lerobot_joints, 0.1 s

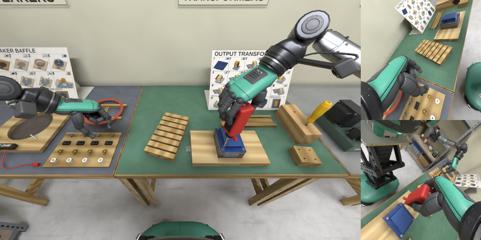R joints 78 61 -60 110 120 -88 -60, 383 -159 244, 0 1 -100, -36 93 1, 36, tips 20 21 124, 20 72 126, 3 72 125, -12 66 122, -28 67 109. L joints 9 57 8 121 85 -83 -14, 402 264 165, -12 -12 -99, -71 70 1, 26, tips 15 -18 125, 15 -75 126, 6 -43 74, -10 -40 66, -22 -39 60. Torso joints 281. Base. Head 0 42. Camera 121 0 515, 68 0 -73, 0 -100 0
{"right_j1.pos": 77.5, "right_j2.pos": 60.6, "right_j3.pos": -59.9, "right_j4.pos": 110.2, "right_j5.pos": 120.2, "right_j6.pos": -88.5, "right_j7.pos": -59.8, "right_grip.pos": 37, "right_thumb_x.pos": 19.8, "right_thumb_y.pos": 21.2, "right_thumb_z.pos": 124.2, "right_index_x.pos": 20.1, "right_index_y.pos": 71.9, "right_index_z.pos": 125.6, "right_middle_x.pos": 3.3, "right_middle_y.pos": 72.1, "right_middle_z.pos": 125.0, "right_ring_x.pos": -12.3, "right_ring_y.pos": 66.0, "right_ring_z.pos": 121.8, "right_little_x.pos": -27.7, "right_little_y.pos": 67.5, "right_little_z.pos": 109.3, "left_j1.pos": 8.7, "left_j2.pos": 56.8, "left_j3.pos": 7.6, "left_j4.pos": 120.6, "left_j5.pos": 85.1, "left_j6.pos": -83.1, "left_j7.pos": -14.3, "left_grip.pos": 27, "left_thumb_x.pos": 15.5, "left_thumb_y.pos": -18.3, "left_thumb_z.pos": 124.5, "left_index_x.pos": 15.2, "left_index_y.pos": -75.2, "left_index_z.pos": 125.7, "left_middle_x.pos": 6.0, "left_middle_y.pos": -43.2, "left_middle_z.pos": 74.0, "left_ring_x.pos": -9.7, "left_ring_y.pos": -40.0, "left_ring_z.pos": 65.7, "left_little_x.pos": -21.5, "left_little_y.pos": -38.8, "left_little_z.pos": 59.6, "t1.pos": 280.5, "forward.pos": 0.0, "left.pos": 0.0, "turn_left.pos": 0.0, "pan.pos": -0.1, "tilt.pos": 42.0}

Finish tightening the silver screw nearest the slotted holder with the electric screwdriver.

{"right_j1.pos": 77.6, "right_j2.pos": 58.2, "right_j3.pos": -59.9, "right_j4.pos": 107.9, "right_j5.pos": 121.0, "right_j6.pos": -92.4, "right_j7.pos": -64.7, "right_grip.pos": 21, "right_thumb_x.pos": 30.6, "right_thumb_y.pos": 56.1, "right_thumb_z.pos": 111.0, "right_index_x.pos": 19.5, "right_index_y.pos": 52.6, "right_index_z.pos": 120.4, "right_middle_x.pos": 3.5, "right_middle_y.pos": 60.6, "right_middle_z.pos": 121.2, "right_ring_x.pos": -12.2, "right_ring_y.pos": 66.0, "right_ring_z.pos": 121.8, "right_little_x.pos": -27.6, "right_little_y.pos": 67.3, "right_little_z.pos": 109.3, "left_j1.pos": 8.7, "left_j2.pos": 56.8, "left_j3.pos": 7.6, "left_j4.pos": 120.7, "left_j5.pos": 85.0, "left_j6.pos": -83.0, "left_j7.pos": -14.3, "left_grip.pos": 27, "left_thumb_x.pos": 15.4, "left_thumb_y.pos": -18.5, "left_thumb_z.pos": 124.5, "left_index_x.pos": 15.1, "left_index_y.pos": -74.9, "left_index_z.pos": 125.7, "left_middle_x.pos": 5.8, "left_middle_y.pos": -43.0, "left_middle_z.pos": 73.9, "left_ring_x.pos": -9.7, "left_ring_y.pos": -40.0, "left_ring_z.pos": 65.7, "left_little_x.pos": -21.4, "left_little_y.pos": -38.8, "left_little_z.pos": 59.6, "t1.pos": 280.6, "forward.pos": -0.1, "left.pos": -0.2, "turn_left.pos": 0.0, "pan.pos": -0.2, "tilt.pos": 42.0}
